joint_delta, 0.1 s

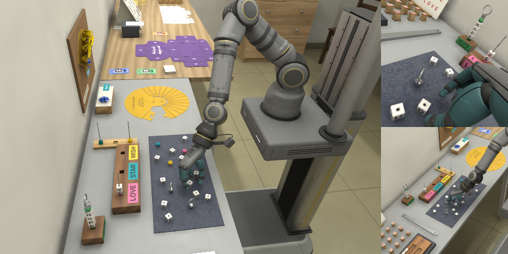R joints 18 44 51 122 42 -17 -46, 427 270 35, -12 32 -94, 94 34 0, 20, tips 13 16 105, 13 61 106, 5 37 62. Torso joints 539. Camera 546 812 665, -15 -78 -60, -99 15 5

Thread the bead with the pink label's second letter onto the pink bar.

R479539498493486457511491t500506500i500492499m500500500
